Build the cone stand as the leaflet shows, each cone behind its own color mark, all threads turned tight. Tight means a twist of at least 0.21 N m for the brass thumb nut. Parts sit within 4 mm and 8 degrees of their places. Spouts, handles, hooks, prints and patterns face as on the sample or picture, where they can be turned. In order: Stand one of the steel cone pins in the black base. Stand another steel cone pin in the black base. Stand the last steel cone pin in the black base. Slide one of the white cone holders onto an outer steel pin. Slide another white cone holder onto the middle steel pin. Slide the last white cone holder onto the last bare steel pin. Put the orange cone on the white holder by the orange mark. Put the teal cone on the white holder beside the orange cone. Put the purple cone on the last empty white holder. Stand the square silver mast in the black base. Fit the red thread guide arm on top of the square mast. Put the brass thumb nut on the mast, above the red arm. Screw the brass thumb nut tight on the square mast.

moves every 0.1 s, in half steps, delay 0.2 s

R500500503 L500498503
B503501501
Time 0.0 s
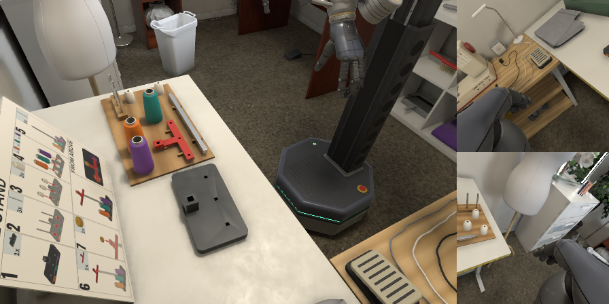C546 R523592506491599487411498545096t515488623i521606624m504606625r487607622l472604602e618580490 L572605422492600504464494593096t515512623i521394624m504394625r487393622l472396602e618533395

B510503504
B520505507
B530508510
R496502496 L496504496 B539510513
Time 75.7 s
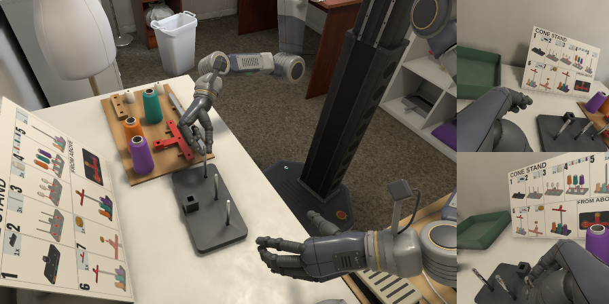C546 R492635385538560429412500453000t515536624i516553625m507545563r490542556l478542551e556630478 L535623325457557570585500553096t515512623i521394624m504394625r487393622l472396602e639591353

R500500503506500500500
R499502501508500499500
R499504501506500500500
R500508503503500500500
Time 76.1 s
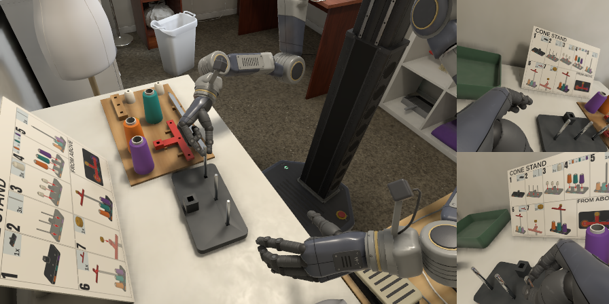C546 R493635385538561430412501453000t515536624i516553625m507545563r490542556l478542551e556630478 L535623325457557570585500553096t515512623i521394624m504394625r487393622l472396602e639591353

hold
hold
hold
R500504503t503515495i503485494r500501500
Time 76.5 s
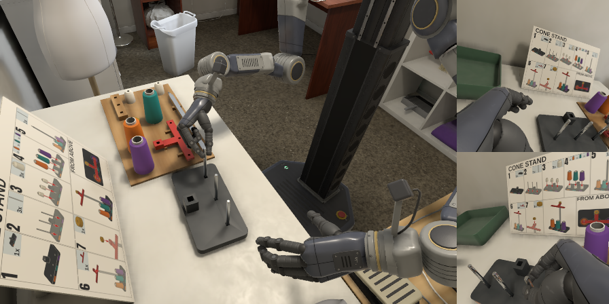C546 R492637385538563432412503453000t515536624i516553625m507545563r490542556l478542551e556630477 L535623325457557570585500553096t515512623i521394624m504394625r487393622l472396602e639591353

R502512504
R502516504
R500518503t502515494i501484493
R499524504
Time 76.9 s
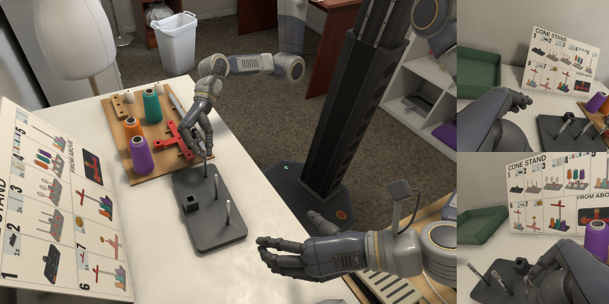C546 R493638385538563432412502453000t516537624i518553626m507545563r490543556l478542551e556630478 L535623325457557570585500553096t515512623i521394624m504394625r487393622l472396602e639591353

R499526504
R499522504
R500514503503500500500
hold
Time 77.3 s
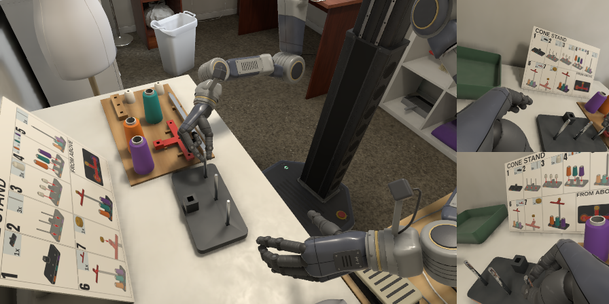C546 R492641385538562431412502453000t517537624i516553625m507545563r490543556l478542551e556631479 L535623325457557570585500553096t515512623i521394624m504394625r487393622l472396602e639591353

R502510504
hold
R502512504
R502514504
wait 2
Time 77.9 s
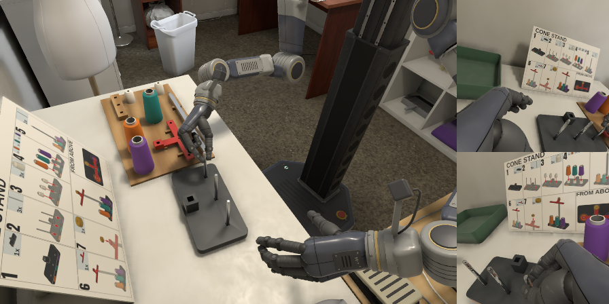C546 R492641385538562431412502453000t517537624i516553625m507545563r490543556l478542551e556631479 L535623325457557570585500553096t515512623i521394624m504394625r487393622l472396602e639591353

Rt499515495i503485494
hold
Rt499511497i502488496
R500502503t500501500i499501500m500500501r500500501l500500501
R498496506t500494501i498508502
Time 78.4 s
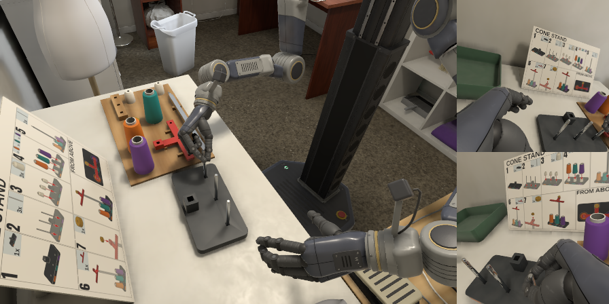C546 R493643385538563432412502453000t517541622i519547624m507545563r490543556l478542551e556631479 L535623325457557570585500553096t515512623i521394624m504394625r487393622l472396602e639591353

Rt500493501i498508501
R498496509500502500500t500497500i499504500m500499502r500499501l500499501
R495498527500510500500t499496500i499505500m500500502r500499502l501499502
R488500550500520500500t499489500i499512500m500500502l501499503
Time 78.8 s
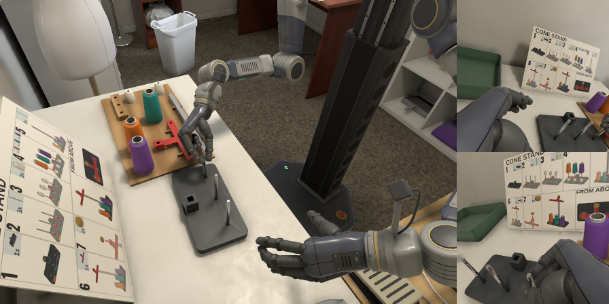C546 R492642386538563432412503453000t517535624i517555625m507545564r490543557l478542552e556631479 L535623325457557570585500553096t515512623i521394624m504394625r487393622l472396602e639591353

R482504572500530500500t499480501i499522500m500497505r500497504l500500503
R476504585500536500500t499484501m500498505r500497504l500500503
R473502591500538500500t499491500i500510500m499500506
R474502589500536500500i500502500m499501504r500500502l500500502
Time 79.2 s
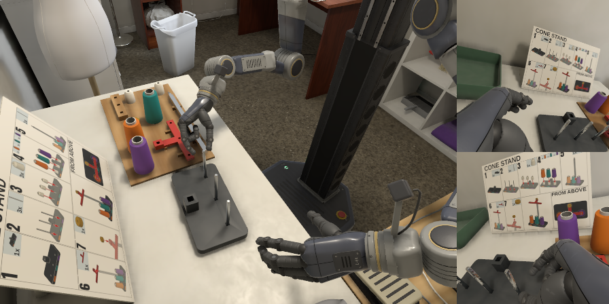C546 R488643397525564427405503470022t516521624i515572625m507543569r490540561l478541556e558633489 L535623325457557570585500553096t515512623i521394624m504394625r487393622l472396602e639591353

R474502587501536501500m500501503r500500502
R474502587501538501500
R476504588500538500500r500501502l501498502
R476504588499538499500e503484564
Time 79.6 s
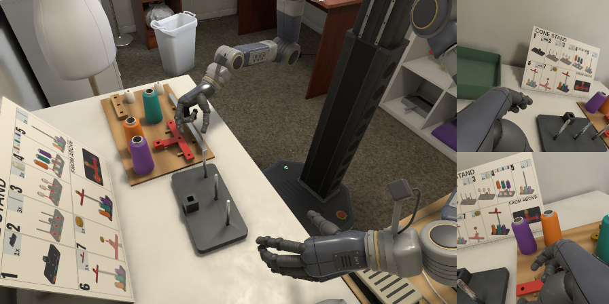C546 R482644416504564424400502497030t516516624i515578625m506544574r490539564l478541558e558633510 L535623325457557570585500553096t515512623i521394624m504394625r487393622l472396602e639591353

R473504588500538500500l500499501e509484550
R474502587500538500500e515486537
R474504587500538500500e519488527
R474504587501538499500e520490520
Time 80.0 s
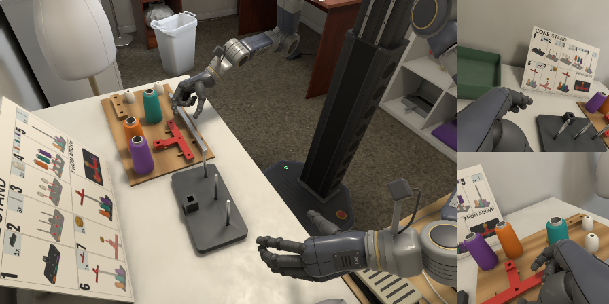C546 R475644435481565426403502526030t515516624i515577625m506544574r490540566l479539560e559630525 L535623325457557570585500553096t515512623i521394624m504394625r487393622l472396602e639591353

R473504585501538499500l501500500e519492512
R474504584501538501500e519494506
R474504584501538501500e518498500
R473504585500538500500e515500495
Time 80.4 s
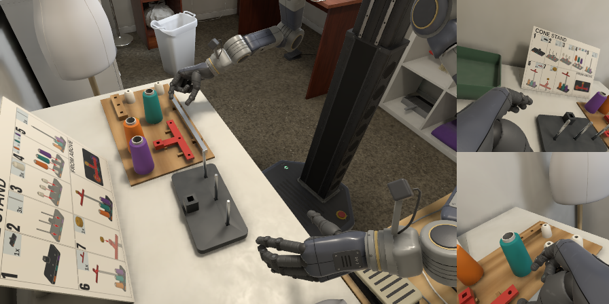C546 R469645452464565433413502549030t515516624i515577625m506544574r490540566l478539560e563627530 L535623325457557570585500553096t515512623i521394624m504394625r487393622l472396602e639591353

R473504585500538500500e512502489
R473504585503538500500e509506484
R471504584503538500500e506508476
R469506577501536501500e501512469
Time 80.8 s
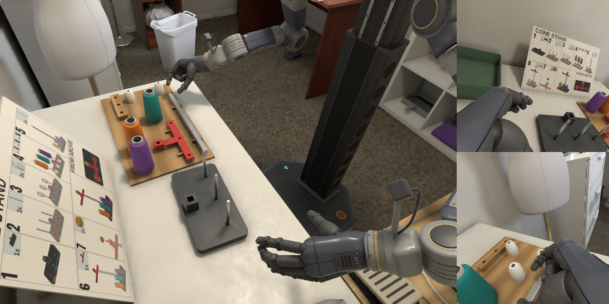C546 R461646473444565449433501574030t515516624i515577625m506544574r490540566l479539560e567626530 L535623325457557570585500553096t515512623i521394624m504394625r487393622l472396602e639591353

R468516554500528500500
R468522530500518500500
R479516511500510500500
hold
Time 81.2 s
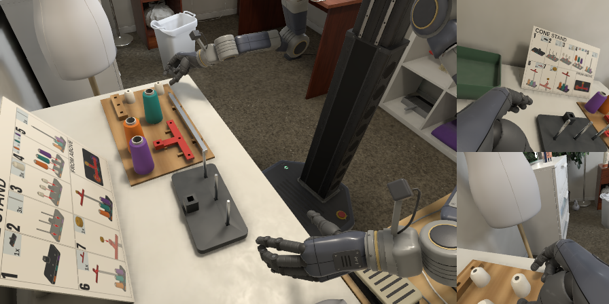C546 R454649488434566464452500588030t515516624i515577625m506544574r490540566l479539560e567629524 L535623325457557570585500553096t515512623i521394624m504394625r487393622l472396602e639591353

hold
hold
R490510496
R475520492
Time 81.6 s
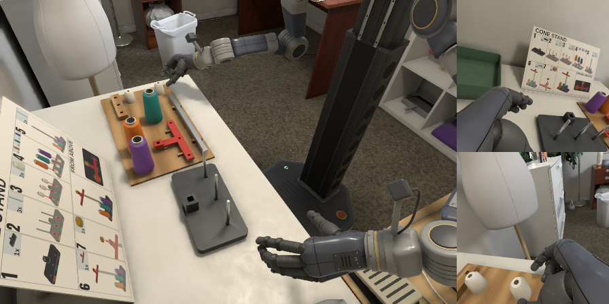C546 R452650488433566466455500589030t515516624i515577625m506544574r490540566l479539560e566630520 L535623325457557570585500553096t515512623i521394624m504394625r487393622l472396602e639591353

R471524488501498501500
R474522490
R486514495
hold
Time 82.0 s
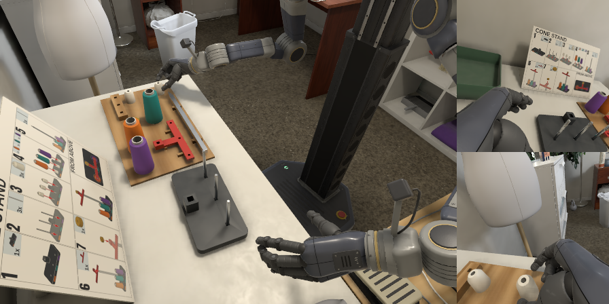C546 R447654486433566466454499589030t515516624i515577625m506544574r490540566l479539560e564632515 L535623325457557570585500553096t515512623i521394624m504394625r487393622l472396602e639591353

hold
Rt500504500i500496500
Rt500505500
Ri500495500
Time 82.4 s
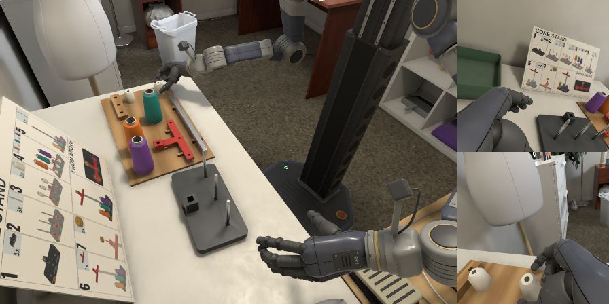C546 R446656485433565466454499589030t515516624i515577625m506544574r490540566l479539560e563632513 L535623325457557570585500553096t515512623i521394624m504394625r487393622l472396602e639591353

Rt500504500i500496500
Ri500496500
Rt500503500i500496500
Rt499503500i499496500
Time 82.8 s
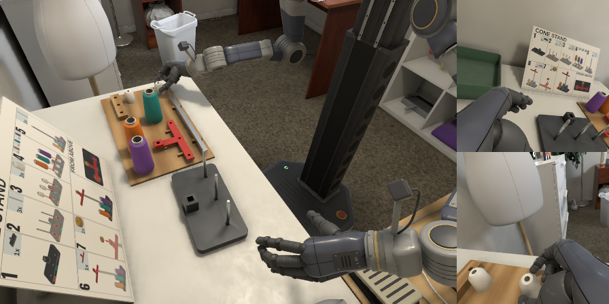C546 R446656485433566466454499589022t516521624i515572625m506544574r490540566l479539560e563632513 L535623325457557570585500553096t515512623i521394624m504394625r487393622l472396602e639591353

Rt499503500i499496500
Rt500503500i500495500
Rt500504500i500495500
Rt500503499i501497499
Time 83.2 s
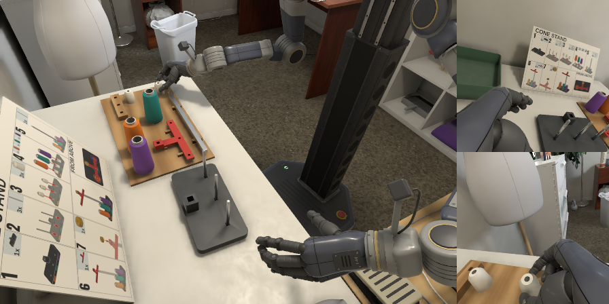C546 R446656485433566466454499589017t515524624i515568625m506544574r490540566l479539560e563632513 L535623325457557570585500553096t515512623i521394624m504394625r487393622l472396602e639591353

Rt500508498i501492497m500500498r500500498l500500498
Rt501513497i502487496m500500497r500500497
Rt501514497m500500497r500500497l501500497
R500496503i502487497m500500497r500500497
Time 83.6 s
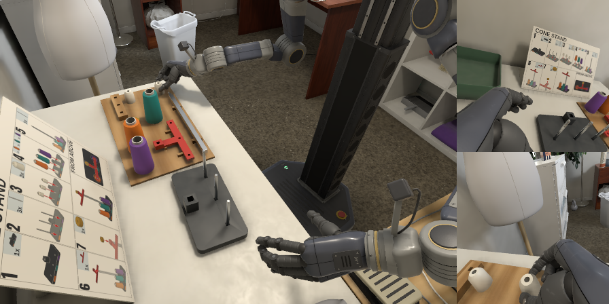C546 R446656485433566466454499589015t515525624i515565625m507544573r490540565l479539558e563632513 L535623325457557570585500553096t515512623i521394624m504394625r487393622l472396602e639591353

R500476503m500500497r500500497l501500497
R500450503i502487496m500500497r500500497
R501422499m500500497r500500497l500500498
R504404493t502514497m500500497r500501497l500500498
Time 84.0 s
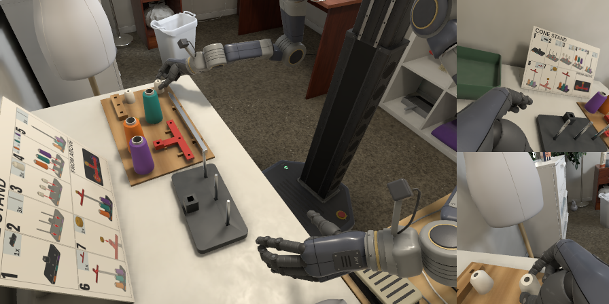C546 R446652486433566466454499589014t515526624i515565625m507544569r491540561l479539555e563632513 L535623325457557570585500553096t515512623i521394624m504394625r487393622l472396602e639591353

R510402480500496500500
R519408463500492500500m500500497l500501498
R528426442500488500500r499501499
R535448424500486500500
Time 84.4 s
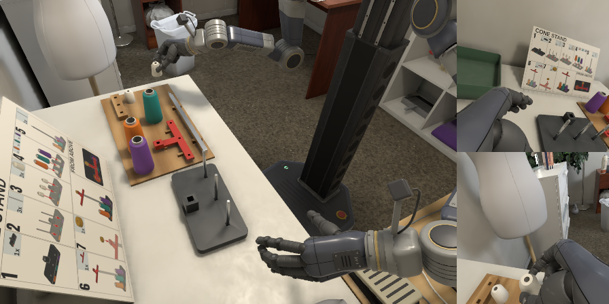C546 R447635483433566465453499588014t515526624i515565625m507544566r491540558l479539553e560633506 L535623325457557570585500553096t515512623i521394624m504394625r487393622l472396602e639591353

R540470415500484500500m500501499r499501499l500501499
R543484409499482501500
R542492407499482501500
R542496407499482499500r500502499l500501500
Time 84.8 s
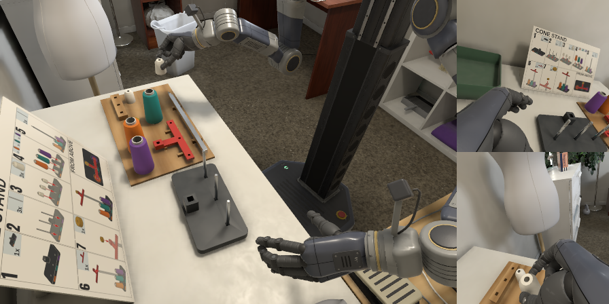C546 R454622467437566459444499583014t515526624i515565625m507544563r490541557l479540552e557634500 L535623325457557570585500553096t515512623i521394624m504394625r487393622l472396602e639591353

R544498408499482499500
R544498408500482500500
R542496407500482500500
R542496407500482500500e502496459
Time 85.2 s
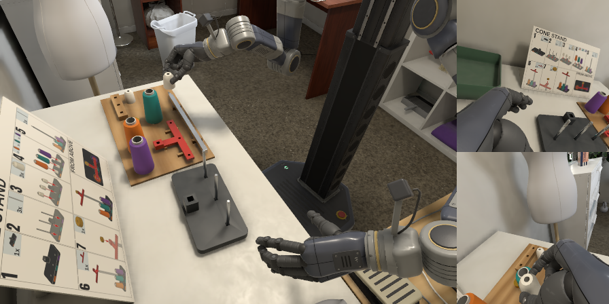C546 R465621443444565449433500574014t515526624i515565625m507545563r490543556l478542551e556634497 L535623325457557570585500553096t515512623i521394624m504394625r487393622l472396602e639591353

R543496409500484500500
R544496408499482499500
R541496408499482499500
R541496408500482500500
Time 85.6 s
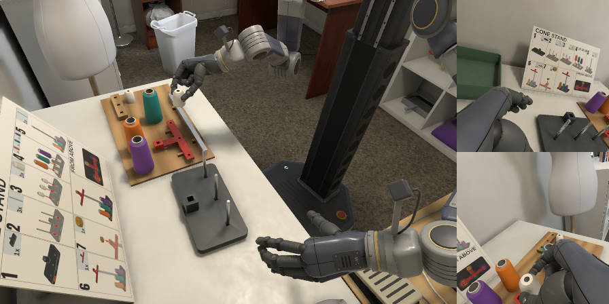C546 R475621422451566443424499565014t515526624i515565625m507545563r490543556l478542551e556633489 L535623325457557570585500553096t515512623i521394624m504394625r487393622l472396602e639591353

R544496408500482500500
R544496408499482499500
R542496407499482499500
R541496408499482501500
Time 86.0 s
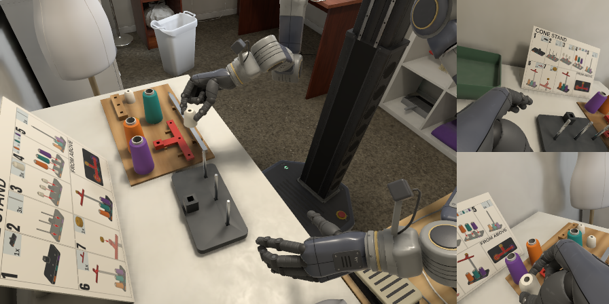C546 R484620403458566437417500555014t515526624i515565625m507545563r490543556l478542551e556631479 L535623325457557570585500553096t515512623i521394624m504394625r487393622l472396602e639591353

R543496409499482501500
R543496409500482500500
R544496408500482500500
R544498408499482499500
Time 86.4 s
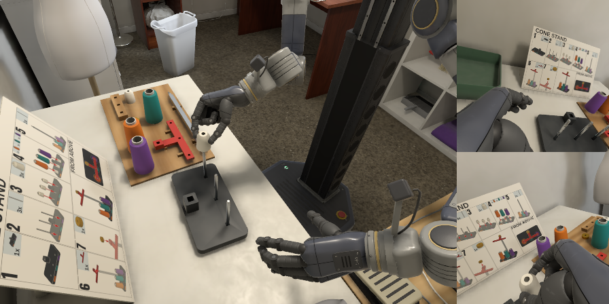C546 R494619379468566432409500542014t515526624i515565625m507545563r490543556l478542551e557627469 L535623325457557570585500553096t515512623i521394624m504394625r487393622l472396602e639591353

R542504407499482499500e510468450
R540512412500482500500
R531526434500486500500
R520536459499492499500
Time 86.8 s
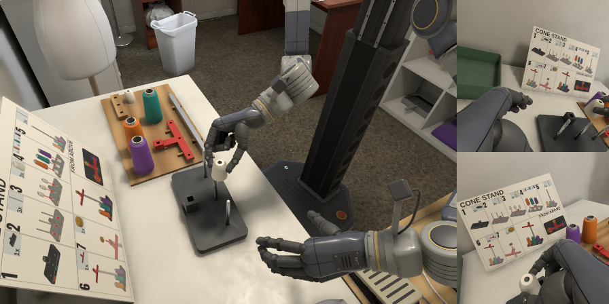C546 R504620358478566428405500530014t515526624i515565625m507545563r490543556l478542551e558621458 L535623325457557570585500553096t515512623i521394624m504394625r487393622l472396602e639591353

R509526481499496499500
hold
hold
hold
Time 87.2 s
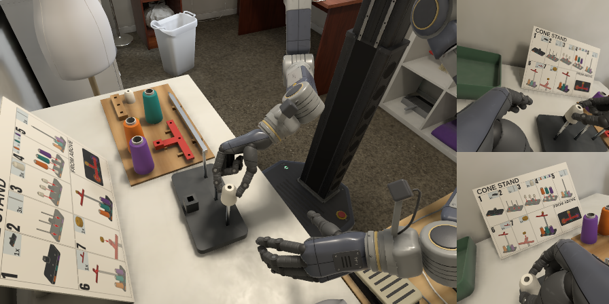C546 R508626349482566427403500524014t515526624i515565625m507545563r490543556l478542551e559617454 L535623325457557570585500553096t515512623i521394624m504394625r487393622l472396602e639591353

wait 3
R500498506
hold
hold
R500498503
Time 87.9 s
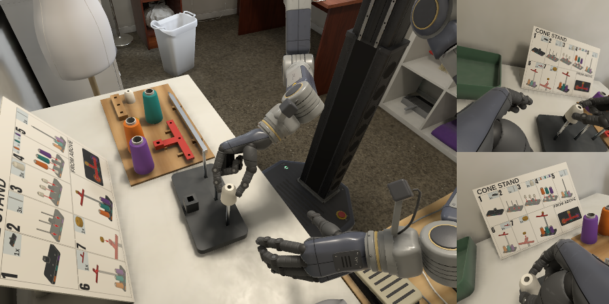C546 R508626350482566427403500524014t515526624i515565625m507545563r490543556l478542551e559618454 L535623325457557570585500553096t515512623i521394624m504394625r487393622l472396602e639591353

hold
R500504503
R499514504
R499522504
R500524503
R502530504
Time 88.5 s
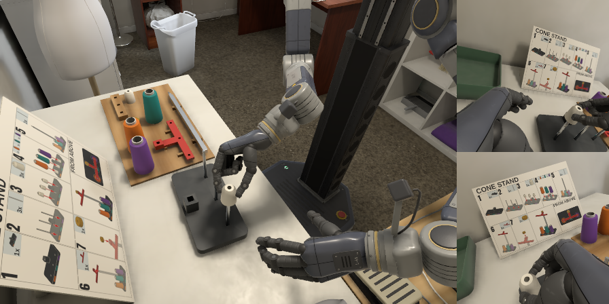C546 R508627350482566427403500524014t515526624i515565625m507545563r490543556l478542551e558618455 L535623325457557570585500553096t515512623i521394624m504394625r487393622l472396602e639591353

R502538504
R501548501
R500558503
R502562504
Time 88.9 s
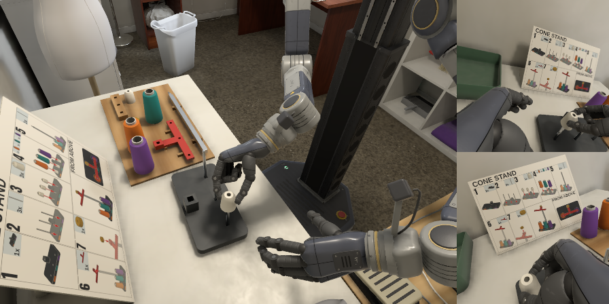C546 R508634350482566427403500524014t515526624i515565625m507545563r490543556l478542551e558619456 L535623325457557570585500553096t515512623i521394624m504394625r487393622l472396602e639591353

R500560503
R500548503
R500532503
R502516504
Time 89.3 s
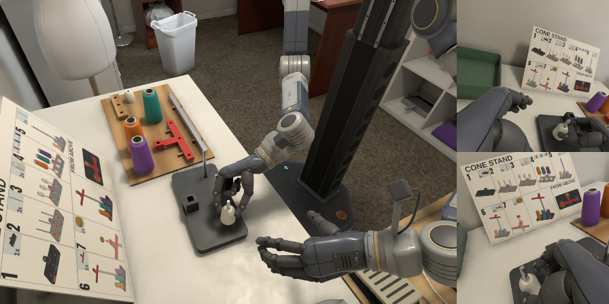C546 R508648350482566427403500524014t515526624i515565625m507545563r490543556l478542551e557621458 L535623325457557570585500553096t515512623i521394624m504394625r487393622l472396602e639591353

R502506504
hold
R500500503501500501500
hold
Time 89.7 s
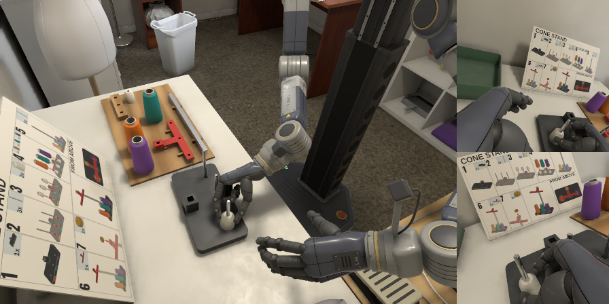C546 R508653350482566427403500524014t516526624i515565625m507545563r490543556l478542551e556621458 L535623325457557570585500553096t515512623i521394624m504394625r487393622l472396602e639591353

R500498503500500500500
Rt500507498i501494498
Rt499500500i500499500
Rt500498500i500501500
Rt500497500i500502500
Rt500497500i500504500
Rt500493500i500508500m500499503r500499502l500499501
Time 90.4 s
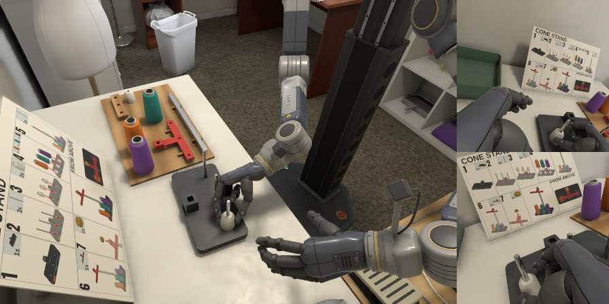C546 R508653350482566427403500524017t516524624i515567625m507545563r490543556l478542551e556621458 L535623325457557570585500553096t515512623i521394624m504394625r487393622l472396602e639591353

Rt500495500i500508500m500499507r500496504l500500503
R500498503m500498507r500499505l500499504
Rm499500506r500499503
Rm499500504r500501504l501497504
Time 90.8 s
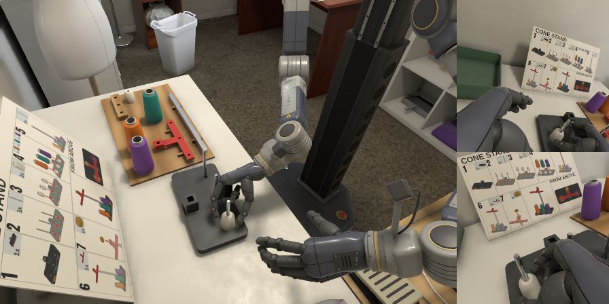C546 R508653350482566427403500524026t516518624i515574625m507544566r490541558l478541552e556621458 L535623325457557570585500553096t515512623i521394624m504394625r487393622l472396602e639591353

R500484506m500500503l501498503
R502456513m500500502r500501503l501499503
R503430524r500500502
R501410535l500500502
